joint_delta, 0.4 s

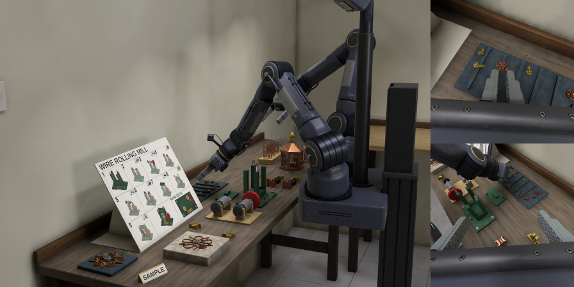R joints 29 -8 0 124 42 59 75, 364 -233 277, 45 65 -61, 78 -62 -9, 110. L joints -47 61 -26 98 90 -27 129, 583 23 82, 70 18 -69, 26 -97 0, 12. Torso joints 515. Camera -203 1873 670, 35 -91 -22, -93 -36 -2

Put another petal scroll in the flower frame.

L531537495460478518514500
